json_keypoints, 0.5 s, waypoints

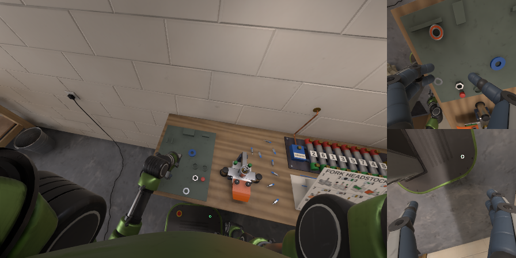R 31 -206 538, 8 -3 -100, 95 -29 9, 126, tips 0 -75 146, 12 74 147, -12 74 147. L 333 133 948, 2 1 -100, 88 -47 1, 60, tips 0 39 138, 12 -38 139, -12 -38 139. Base. Camera 99 6 1727, 53 4 -84, 8 -100 0
{"right": {"points": [21.3, -202.6, 657.3, -38.0, -184.5, 531.3, 101.0, -227.4, 544.3], "thumb": [0.0, -74.9, 145.6], "index": [11.5, 73.7, 146.7], "middle": [-11.5, 73.7, 146.7]}, "left": {"points": [331.5, 132.2, 1068.2, 368.8, 114.4, 948.6, 298.1, 152.5, 947.8], "thumb": [0.0, 39.1, 137.6], "index": [11.5, -38.3, 138.8], "middle": [-11.5, -38.3, 139.0]}, "base": [0.0, 0.0, 0.000]}

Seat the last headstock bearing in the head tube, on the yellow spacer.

{"right": {"points": [21.2, -203.0, 657.3, -38.2, -184.7, 531.3, 100.9, -227.6, 544.2], "thumb": [0.0, -74.8, 145.6]}, "left": {"points": [324.9, 221.3, 990.9, 365.5, 215.7, 871.2, 285.9, 226.7, 870.6], "index": [11.5, -39.1, 139.0], "middle": [-11.5, -38.4, 138.9]}, "base": [0.0, -0.1, 0.000]}
